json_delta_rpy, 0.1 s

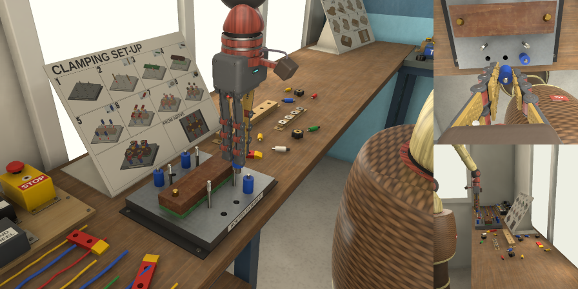R 343 198 148, 1 -1 -100, 11 -99 1, 20. Base. Camera 7 630 460, 59 -65 -49, -75 -67 -1

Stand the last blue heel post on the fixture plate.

{"arm": {"position": {"x": -0.4, "y": 11.6, "z": -14.8}, "grip": 0.08}}
